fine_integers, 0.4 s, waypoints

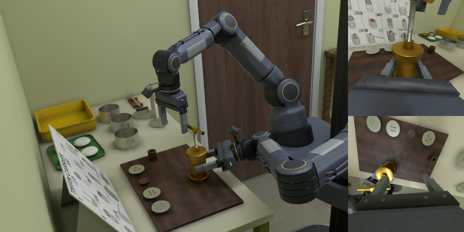R 524 -175 196, 0 0 -100, 30 -95 0, 93. L 483 -96 74, 88 -41 -24, -43 -91 0, 57. Base. Camera 933 917 786, -32 -84 -43, -91 40 -10
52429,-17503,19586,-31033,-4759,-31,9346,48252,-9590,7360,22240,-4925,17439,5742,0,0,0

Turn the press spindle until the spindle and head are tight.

46355,-14481,19536,-31046,-4622,19,9337,48289,-9541,7094,22327,-4918,17379,4503,7,-3,0
